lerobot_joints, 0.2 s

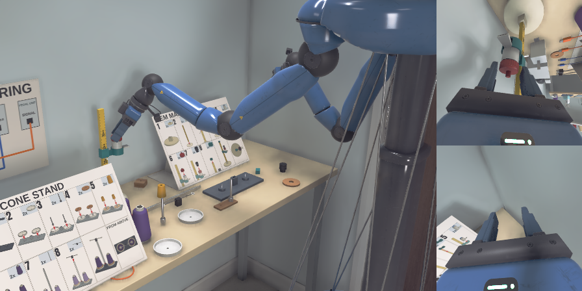R joints -10 13 131 144 97 25, 559 -264 339, 67 -47 -57, -58 -82 0, 52. L joints 15 41 73 -22 -84 33, 712 475 248, 36 48 -80, -79 61 1, 49. Torso joints 693. Base. Camera -643 1391 822, 64 -68 -36, -73 -69 1
{"right_j1.pos": -9.8, "right_j2.pos": 12.8, "right_j3.pos": 131.0, "right_j4.pos": 144.3, "right_j5.pos": 96.5, "right_j6.pos": 25.1, "right_grip.pos": 55, "left_j1.pos": 15.4, "left_j2.pos": 41.2, "left_j3.pos": 73.0, "left_j4.pos": -21.8, "left_j5.pos": -83.7, "left_j6.pos": 32.9, "left_grip.pos": 52, "t1.pos": 693.2, "forward.pos": 0.0, "left.pos": 0.0, "turn_left.pos": 0.0}

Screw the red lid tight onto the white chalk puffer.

{"right_j1.pos": -9.8, "right_j2.pos": 12.8, "right_j3.pos": 130.9, "right_j4.pos": 144.3, "right_j5.pos": 96.5, "right_j6.pos": 25.1, "right_grip.pos": 55, "left_j1.pos": 12.1, "left_j2.pos": 48.6, "left_j3.pos": 58.8, "left_j4.pos": -32.9, "left_j5.pos": -88.1, "left_j6.pos": 57.3, "left_grip.pos": 52, "t1.pos": 693.2, "forward.pos": 0.0, "left.pos": -0.1, "turn_left.pos": 0.0}
